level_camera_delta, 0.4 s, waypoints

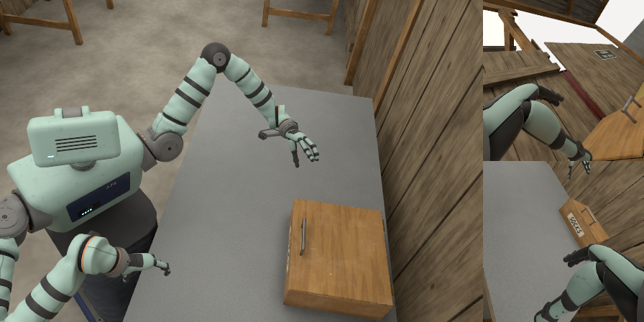R -196 908 428, 0 100 0, 96 0 29, 81, tips 13 -11 103, 18 89 104, 3 89 105. L 237 841 772, 31 54 -78, -31 83 46, 81, tips 12 10 103, 18 -88 105, 3 -89 106. Base. Camera 1049, 4 74 67, 100 -5 0

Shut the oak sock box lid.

done
